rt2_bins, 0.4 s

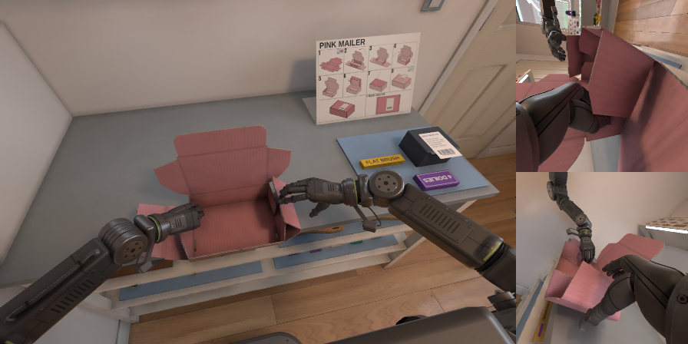R 413 -177 103, 18 51 -84, 27 79 54, 81, tips 13 -10 103, 18 89 104, 3 89 105, -10 90 102, -23 85 87. L 473 95 45, 66 -8 -75, 3 100 -8, 0, tips 13 -34 104, 18 -44 106, 4 -44 105, -11 -44 102, -24 -40 92. Base. Head -11 50. Camera 127 -16 622, 62 -13 -77, -20 -98 0

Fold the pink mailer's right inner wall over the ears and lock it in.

0 119 124 127 105 145 79 0 128 128 128 128 128 128 128 128 128 128 128 128 128 128 128 128 128 128 128 128 128 255 128 128 128 128 128 128 128 128 128 128 128 128 128 128 128 128 128 128 128 128
